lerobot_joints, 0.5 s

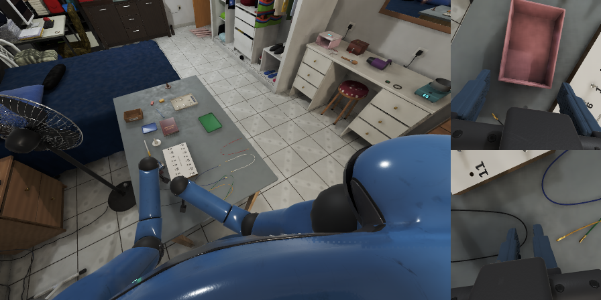R joints -43 10 88 -11 -88 48, 443 62 39, 25 -3 -97, -10 -100 0, 22. L joints -5 13 86 -14 -77 33, 599 219 63, 39 20 -90, 46 -89 0, 94. Torso joints 715. Base. Camera 99 -23 850, 54 -18 -82, -32 -95 0
{"right_j1.pos": -42.8, "right_j2.pos": 9.8, "right_j3.pos": 88.2, "right_j4.pos": -11.2, "right_j5.pos": -88.3, "right_j6.pos": 47.9, "right_grip.pos": 23, "left_j1.pos": -5.4, "left_j2.pos": 12.6, "left_j3.pos": 86.1, "left_j4.pos": -13.8, "left_j5.pos": -76.9, "left_j6.pos": 33.2, "left_grip.pos": 100, "t1.pos": 714.9, "forward.pos": 0.0, "left.pos": 0.0, "turn_left.pos": 0.0}

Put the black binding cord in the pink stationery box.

{"right_j1.pos": -42.0, "right_j2.pos": 10.8, "right_j3.pos": 83.8, "right_j4.pos": -11.1, "right_j5.pos": -84.6, "right_j6.pos": 47.8, "right_grip.pos": 23, "left_j1.pos": -4.5, "left_j2.pos": 14.5, "left_j3.pos": 78.2, "left_j4.pos": -13.8, "left_j5.pos": -70.7, "left_j6.pos": 33.7, "left_grip.pos": 100, "t1.pos": 714.9, "forward.pos": 0.0, "left.pos": 0.1, "turn_left.pos": 0.0}
